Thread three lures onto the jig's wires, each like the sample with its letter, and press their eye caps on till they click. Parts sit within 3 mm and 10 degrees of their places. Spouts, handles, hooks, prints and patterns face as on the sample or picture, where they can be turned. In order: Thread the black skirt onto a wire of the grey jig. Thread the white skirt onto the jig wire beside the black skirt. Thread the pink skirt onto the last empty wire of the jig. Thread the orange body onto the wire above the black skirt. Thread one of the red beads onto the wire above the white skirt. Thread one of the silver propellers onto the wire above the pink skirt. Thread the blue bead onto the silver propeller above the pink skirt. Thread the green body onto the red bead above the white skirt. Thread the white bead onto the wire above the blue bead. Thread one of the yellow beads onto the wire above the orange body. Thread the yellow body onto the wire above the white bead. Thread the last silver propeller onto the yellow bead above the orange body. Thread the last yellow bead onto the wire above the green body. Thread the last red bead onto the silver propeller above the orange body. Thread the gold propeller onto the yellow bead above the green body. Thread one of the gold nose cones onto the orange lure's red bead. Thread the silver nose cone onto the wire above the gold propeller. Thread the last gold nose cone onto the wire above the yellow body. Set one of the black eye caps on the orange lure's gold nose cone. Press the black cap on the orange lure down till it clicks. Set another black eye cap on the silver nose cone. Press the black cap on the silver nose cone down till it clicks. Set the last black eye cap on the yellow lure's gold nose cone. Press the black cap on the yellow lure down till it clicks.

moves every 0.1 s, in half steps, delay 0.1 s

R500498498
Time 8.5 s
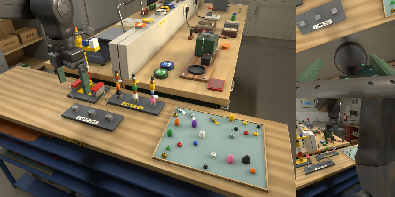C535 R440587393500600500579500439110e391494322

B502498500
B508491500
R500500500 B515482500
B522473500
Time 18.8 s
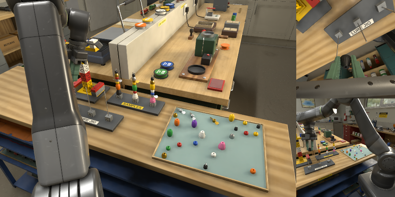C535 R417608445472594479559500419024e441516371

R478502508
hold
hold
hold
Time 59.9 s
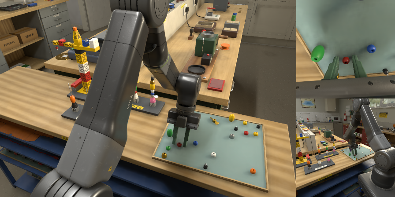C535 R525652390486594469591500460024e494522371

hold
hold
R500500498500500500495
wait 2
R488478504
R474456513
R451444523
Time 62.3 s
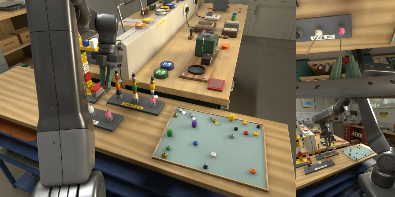C535 R453608427487594468591499460015e453509364

R419506540
R437508531
R458506519
R482502506
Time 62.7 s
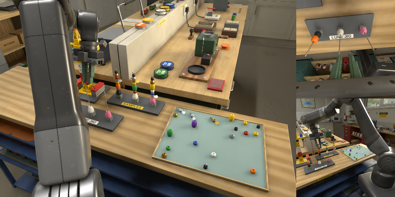C535 R435609436487594468592499460015e445514370

R496500500
hold
hold
hold
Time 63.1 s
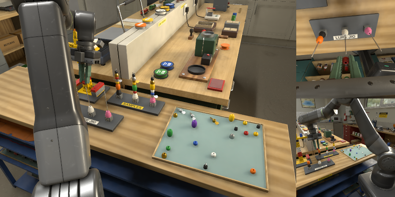C535 R433609438486594468591500460015e444515371

hold
R502498496
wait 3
R502508498
R502520498
R500524498
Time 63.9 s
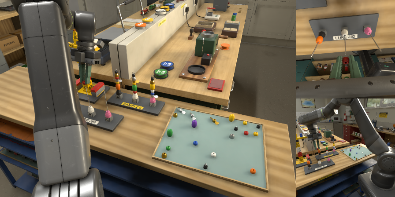C535 R433610437486594468591500460015e444515372

R500526498
R500544496
R500564496
R500580498
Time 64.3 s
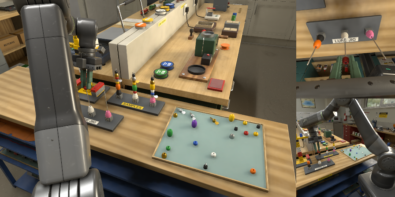C535 R433618437486594468591500460015e443518374

R502586498
R502568498
R500544498502500500510
R500520498
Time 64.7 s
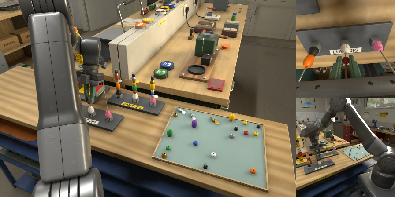C535 R433635438486594468591500460015e442524381

hold
hold
hold
hold
R500470496
